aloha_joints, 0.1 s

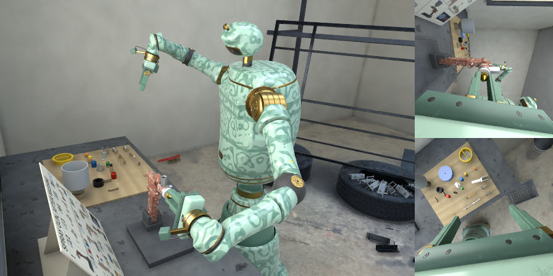R joints 117 64 -85 115 131 -116 91, 468 -304 355, 35 0 -94, -1 -100 0, 110. L joints 8 59 10 67 -70 115 127, 419 458 215, 35 -94 0, -21 -7 98, 16. Torso joints 337. Base. Camera 508 1232 708, -21 -90 -37, -98 22 4
[0.137, 1.034, 0.176, 1.177, -1.230, 2.008, 2.214, 0.14, 2.047, 1.119, -1.478, 2.012, 2.288, -2.032, 1.583, 1.00, 0.337, 0.000, 0.000, 0.000]

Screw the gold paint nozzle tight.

[0.151, 1.012, 0.201, 1.173, -1.281, 2.032, 1.765, 0.00, 2.046, 1.119, -1.478, 2.013, 2.286, -2.030, 1.583, 1.00, 0.338, 0.000, 0.000, 0.000]
